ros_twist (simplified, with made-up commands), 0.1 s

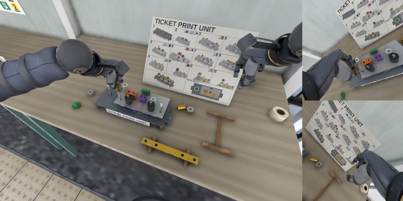R 489 -290 1053, 0 0 -100, 100 -9 0, 24, tips 15 20 124, 15 74 126, 7 44 74, -10 40 66, -21 39 60. L 526 120 996, 4 1 -100, -97 24 -4, 7, tips 16 -35 124, 25 -55 125, 6 -58 125, -10 -43 56, -22 -41 51. Base. Head 0 50. Camera 138 -11 1374, 64 1 -77, 0 -100 -1

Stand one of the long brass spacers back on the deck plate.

right_twist: {linear: {x: 0.000, y: 0.000, z: 0.000}, angular: {x: 0.00, y: 0.00, z: 0.00}}
right_gripper: {position: 0.024}
right_thumb: {thumb_x: 0.000, thumb_y: 0.000, thumb_z: 0.000}
right_index: {index_x: 0.000, index_y: 0.000, index_z: 0.000}
right_middle: {middle_x: 0.000, middle_y: 0.000, middle_z: 0.000}
right_ring: {ring_x: 0.000, ring_y: 0.000, ring_z: 0.000}
right_little: {little_x: 0.000, little_y: 0.000, little_z: 0.000}
left_twist: {linear: {x: -0.003, y: -0.004, z: -0.035}, angular: {x: 0.00, y: 0.00, z: 0.00}}
left_gripper: {position: 0.000}
left_thumb: {thumb_x: 0.000, thumb_y: 0.000, thumb_z: 0.000}
left_index: {index_x: 0.000, index_y: 0.000, index_z: 0.000}
left_middle: {middle_x: 0.000, middle_y: 0.000, middle_z: 0.000}
left_ring: {ring_x: 0.000, ring_y: 0.000, ring_z: 0.000}
left_little: {little_x: 0.000, little_y: 0.000, little_z: 0.000}
cmd_vel: {linear: {x: 0.000, y: 0.000}, angular: {z: 0.00}}
head: {pan: 0.00, tilt: 0.00}
